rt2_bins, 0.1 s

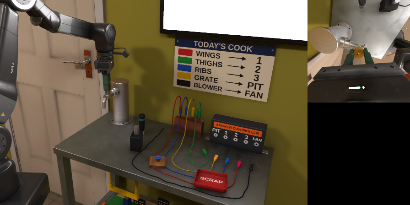R 493 -283 207, 0 0 -100, -100 2 0, 30. Camera -612 -515 596, 92 3 -38, 4 -100 1

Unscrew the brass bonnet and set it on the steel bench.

0 128 128 128 128 128 170 253
